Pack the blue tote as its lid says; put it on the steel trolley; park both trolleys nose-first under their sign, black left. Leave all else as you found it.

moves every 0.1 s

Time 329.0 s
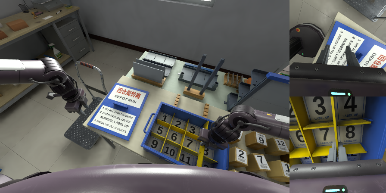C555 R579665285500600500590500457003e632556248 L422642324500600500501500600040e389527275 E500554

R500530498
R500527499
R500518499
R500511499
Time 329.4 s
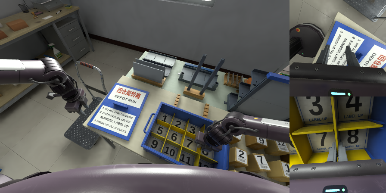C555 R579675284500600500590500457003e630559253 L422642324500600500501500600040e389527274 E500554

R500508499
hold
hold
hold
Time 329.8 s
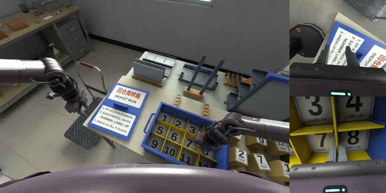C555 R580676285500600500590500457003e630560254 L422642324500600500501500600040e389527275 E500554

R500503498500500500513
hold
hold
hold
hold
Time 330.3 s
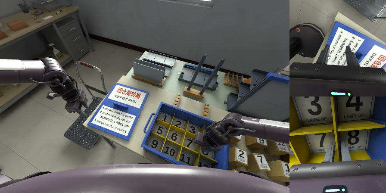C555 R579677284500600500590500457016e630560254 L422642324500600500501500600040e389527275 E500554

R500499500
R500497499
R500490499
R500481500500500500540
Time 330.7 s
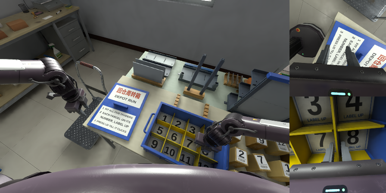C555 R580675284500600500590500457016e630560253 L422642324500600500501500600040e389527275 E500554

R499470500500500500540
R500462499500500500540
R500458498500500499540
R500459498500500499540
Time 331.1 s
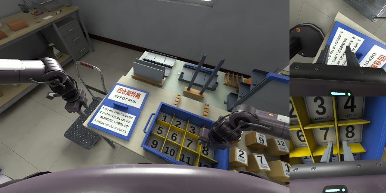C555 R579660285500600501590500457031e632556245 L422642324500600500501500600040e389527275 E500554

R500468499499500500540
R500478499
R500488499
hold
